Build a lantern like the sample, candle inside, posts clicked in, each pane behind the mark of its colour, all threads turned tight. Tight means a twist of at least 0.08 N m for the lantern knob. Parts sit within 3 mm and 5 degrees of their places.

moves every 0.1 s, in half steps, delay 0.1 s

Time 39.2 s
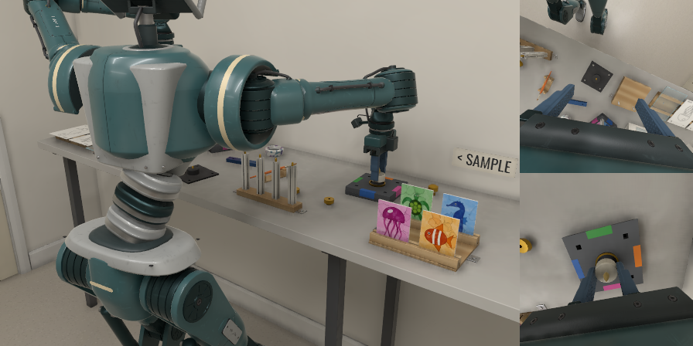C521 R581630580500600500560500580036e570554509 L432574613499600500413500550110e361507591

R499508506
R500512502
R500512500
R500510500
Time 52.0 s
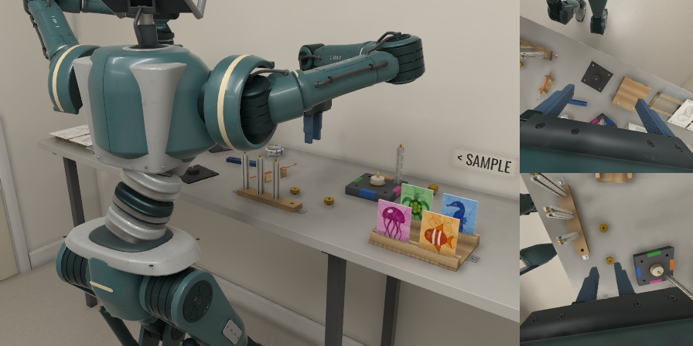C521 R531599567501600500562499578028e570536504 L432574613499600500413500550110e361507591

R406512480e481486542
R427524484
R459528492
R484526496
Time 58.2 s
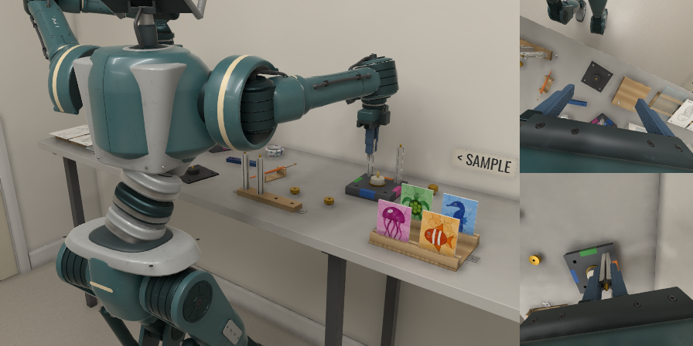C521 R579617596500600500559499580015e563550523 L432574613499600500413500550110e361508591

R500504500
hold
hold
R500508500
R500516500
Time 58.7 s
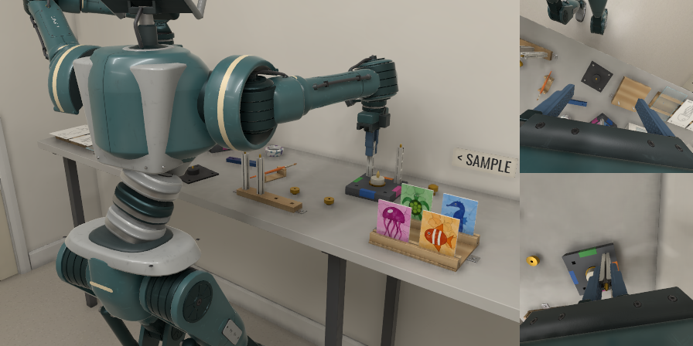C521 R579618596500600500559499580015e563551523 L432574613499600500413500550110e361508591

R500520500
R500526500
R500532500
R500534500
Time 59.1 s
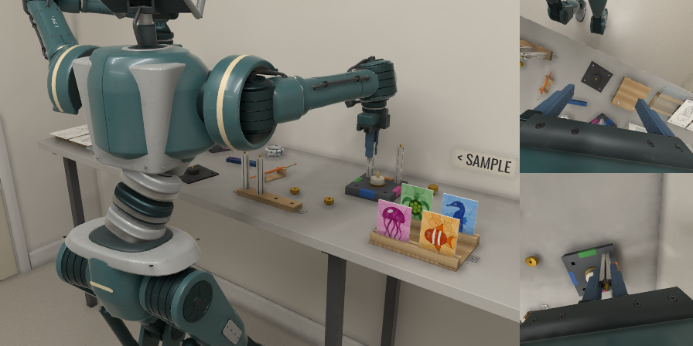C521 R579619596500600500559500580015e563552524 L431574612500600500413500550110e361507591

R500536498
hold
hold
R500520500
R500506500
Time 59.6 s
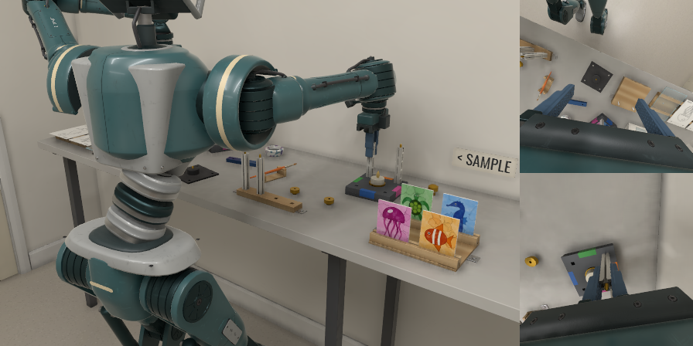C521 R579619596500600500559499580015e563552524 L431574612500600500413500550110e361508591

R500502500
R500500500500500500510
hold
hold
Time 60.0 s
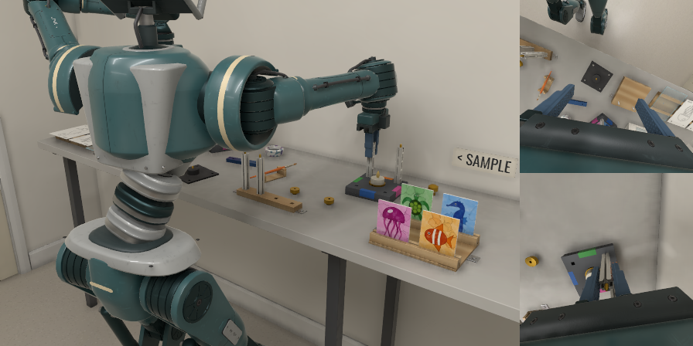C521 R579619596500600500559500580025e563552523 L432574613499600500413500550110e361508591

hold
R500494500
R500472500
R500446500
R500424500
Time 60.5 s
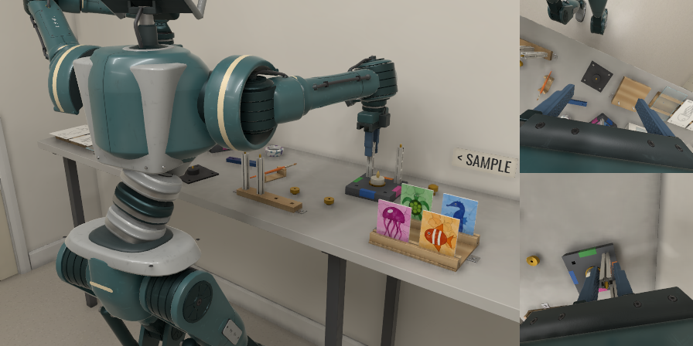C521 R579617596500600500559500581025e563550523 L432574613499600500413500550110e361508591

R494416499
R471436491
R442464482e511468471
R416486475
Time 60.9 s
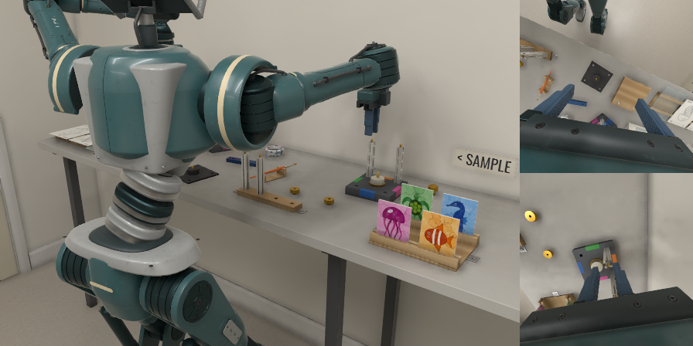C521 R576601596501600500559499581025e564543521 L432574613499600500413500550110e361508591

R400494471500502500503
R395500469
R393500469500502502500
R391500468500502502500
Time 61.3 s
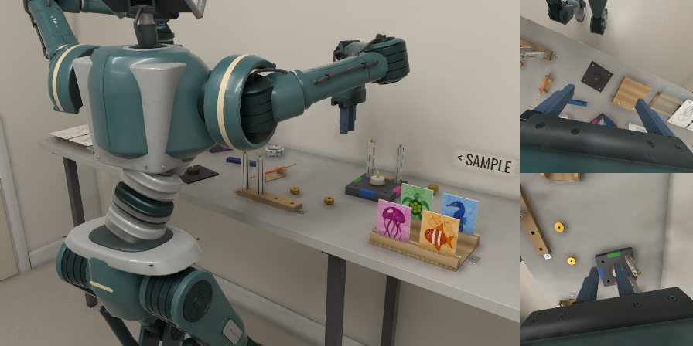C521 R557599589501600501560499580028e566539515 L432574613499600500413500550110e361507591

R393498469
R393498469500502502500e493482505
R393500469
R393500469500502500500
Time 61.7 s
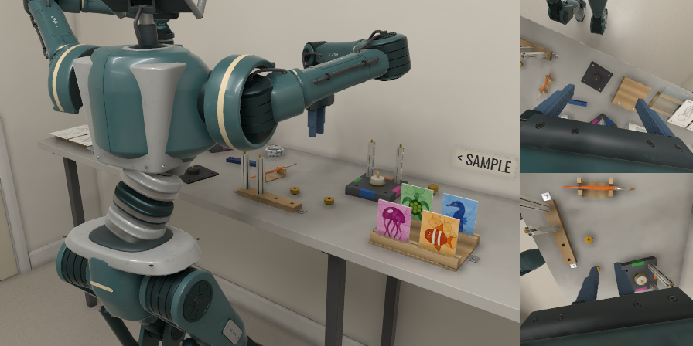C521 R534599582501600501561499579028e566536514 L432574613499600500413500550110e361507591

R395498469500502500500
R395498469
R396502471498502502500
R414514477
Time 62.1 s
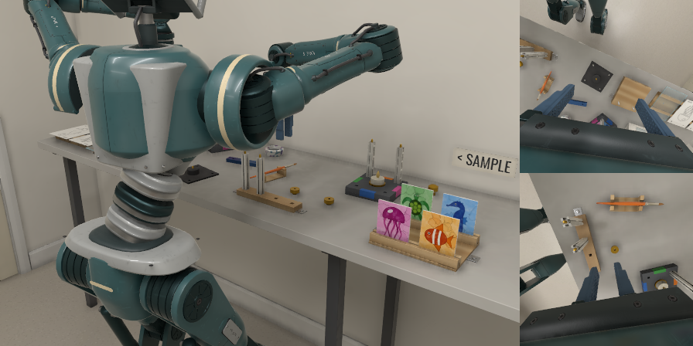C521 R509599574501600501562499579028e561533522 L432574613499600500413500550110e361507591

R438526481
R467528488e488502519
R488524497
R500514502502500500500
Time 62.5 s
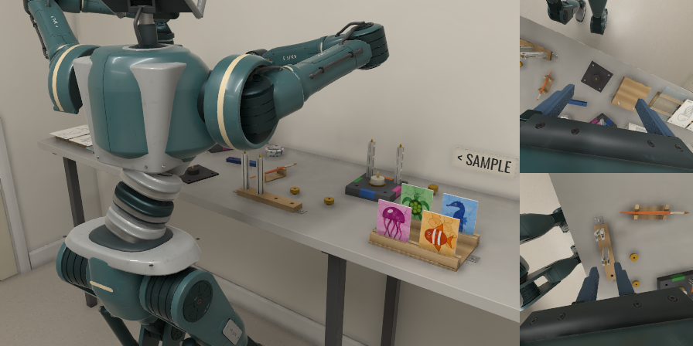C521 R498603571501600500562500578028e557533527 L432574613499600500413500550110e361507591

R502508500
R502504500
hold
R500500500
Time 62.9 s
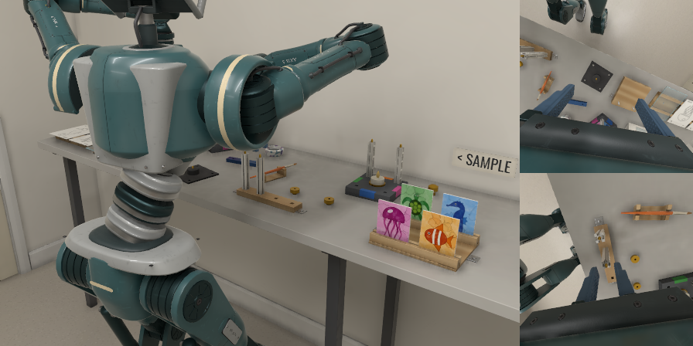C521 R498605571500600501563499578028e557534527 L432574613499600500413500550110e361507591

hold
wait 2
R500518498
R500540498
R500558498
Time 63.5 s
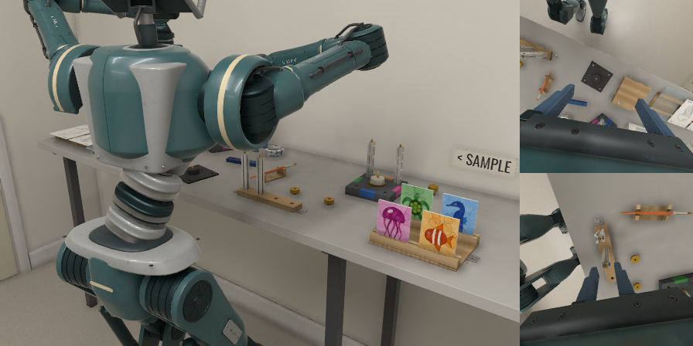C521 R498606571500600501563499578028e558534527 L432574613499600500413500550110e361507591

R500564498
R500554500
R502538500
R500518500
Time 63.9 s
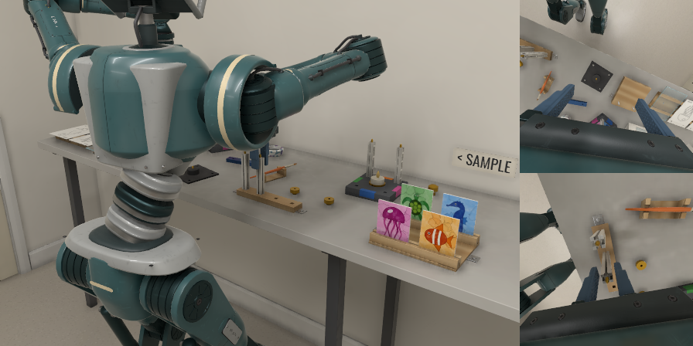C521 R498618570500600500563500578028e558541530 L432574613499600500413500550110e361507591

hold
R500500500
R500500500500500500479
hold
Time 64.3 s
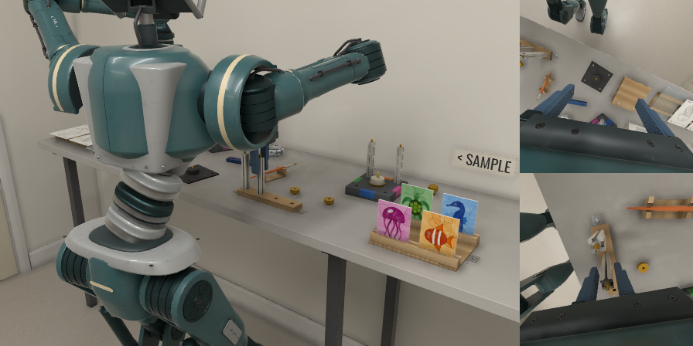C521 R498620570500600501563499578028e558542530 L432574613499600500413500550110e361507591

hold
hold
hold
hold
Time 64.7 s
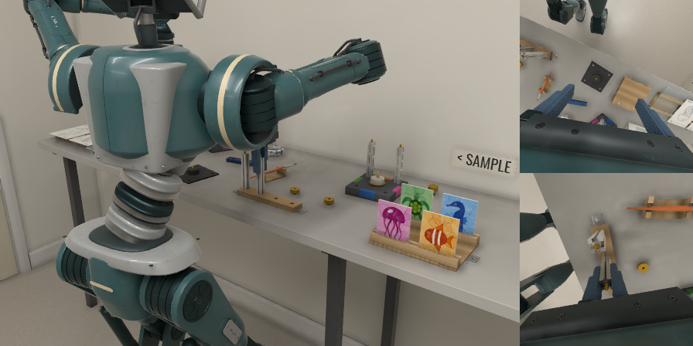C521 R498620570500600501563500578015e558542530 L432574613499600500413500550110e361507591

R500486500
R500468500
R504448500
R512438499
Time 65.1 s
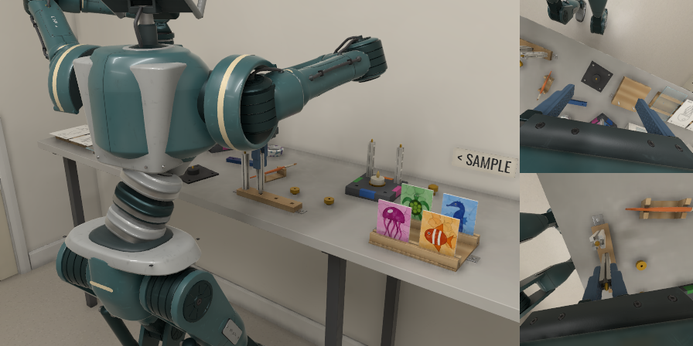C521 R498616570500600501563499578015e558541529 L432574613499600500413500550110e361507591

R543446496e521468458
R577462496498498500500
R599480494
R607492493
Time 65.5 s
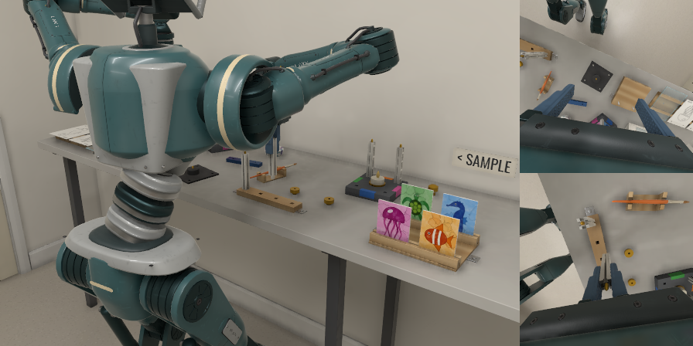C521 R509606570500600500562500579015e562535521 L432574613499600500413500550110e361507591

R609498493
R609498493500498500500
R610498491
R610498491500498500500
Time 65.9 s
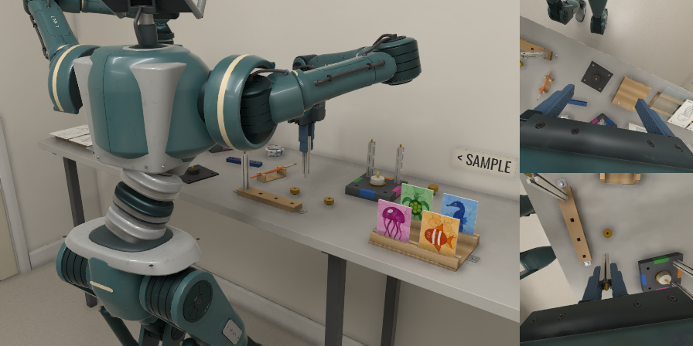C521 R535605569500600500561500579015e571539503 L432574613499600500413500550110e361507591

R607500493e511504455
R607498493500498498500
R607496493500498498500
R607498493
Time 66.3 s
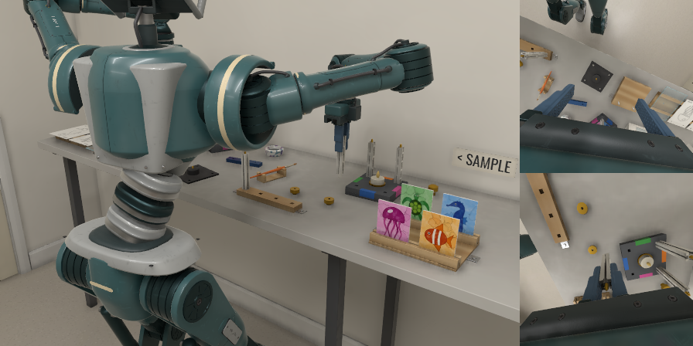C521 R555605568500600500560500580015e572540496 L432574613499600500413500550110e361507591

R607500493500498500500
R603504493
R583516495
R557528496
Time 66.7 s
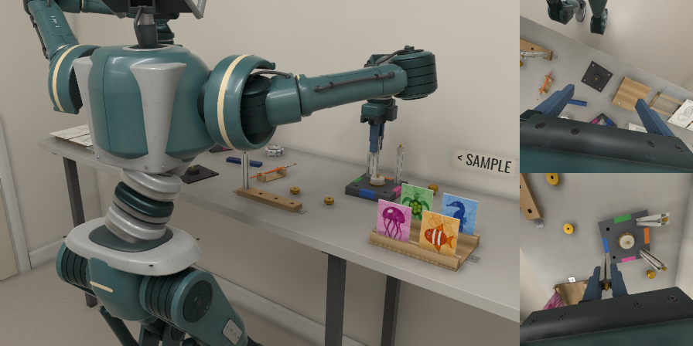C521 R577606566500600500560500580015e573543492 L432574613499600500413500550110e361507591

R530532499
R510528499
R500520502
R498512502
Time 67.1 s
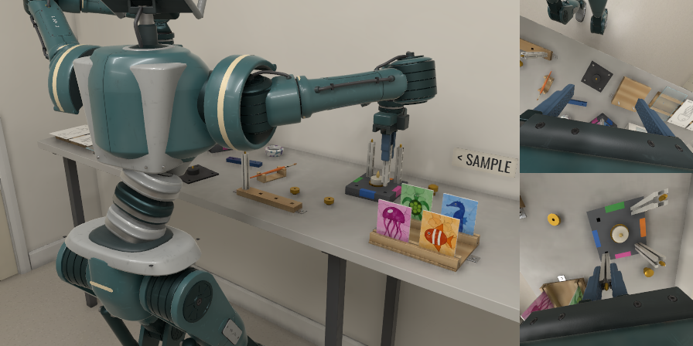C521 R583612566500600500560500580015e574545492 L432574613499600500413500550110e361507591

R498508500
R500504500
hold
hold
